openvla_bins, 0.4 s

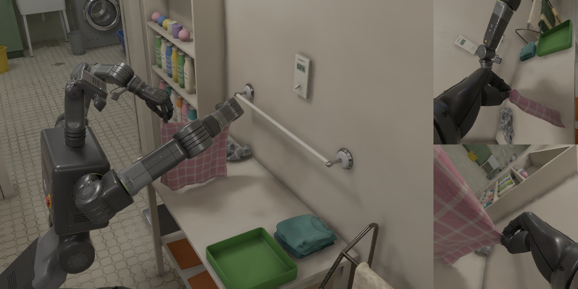R 35 -88 1809, 17 55 82, -34 -75 57, 0, tips 16 45 122, 19 59 126, 4 57 125, -12 52 122, -27 54 109. L -193 -97 1681, 33 76 56, -88 3 47, 0, tips 13 -50 122, 23 -53 126, 4 -53 127, -13 -47 122, -28 -49 109. Base. Camera 1841, -2 -86 -50

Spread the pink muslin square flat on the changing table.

127 124 128 129 129 127 0 128 128 128 128 128 128 128 128 128 128 128 128 128 128 128 127 129 129 125 119 121 0 128 128 128 128 128 128 128 128 128 128 128 128 128 128 128 128 128 128
